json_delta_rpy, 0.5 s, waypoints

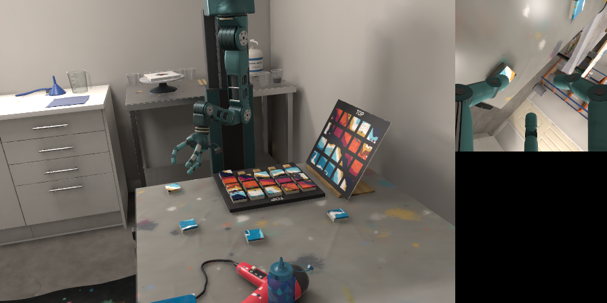R 336 -274 105, 54 -59 -59, 36 -47 81, 70, tips 0 -44 152, 38 22 152, -38 22 152. Base. Camera 1732 -322 705, -92 15 -37, 18 98 -6

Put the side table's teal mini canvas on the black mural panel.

{"arm": {"position": {"x": 1.8, "y": -15.8, "z": -9.1}, "rotation": {"roll": 39.1, "pitch": -1.0, "yaw": -44.8}, "thumb": {"thumb_x": 0.0, "thumb_y": 0.5, "thumb_z": 0.0}, "index": {"index_x": 0.1, "index_y": 0.5, "index_z": 0.0}, "middle": {"middle_x": -0.4, "middle_y": -0.1, "middle_z": 0.0}}, "base": {"forward": 0.2, "left": 0.0, "turn_left": 0.0}}
